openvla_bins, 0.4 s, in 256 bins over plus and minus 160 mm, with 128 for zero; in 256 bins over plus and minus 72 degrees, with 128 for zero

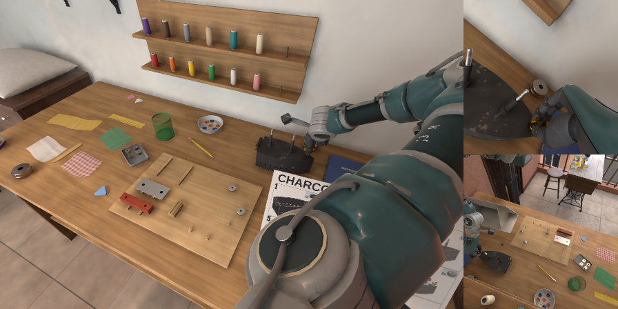R 273 -14 788, 2 72 70, 41 -64 65, 3, tips 15 38 124, 23 55 125, 6 57 126, -10 42 56, -22 42 51. Base. Head -60 45. Camera 658, 0 -71 -71

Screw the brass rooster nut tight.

128 128 128 128 172 171 0 128 128 128 128 128 128 128 128 128 128 128 128 128 128 128 128 128 128 128 128
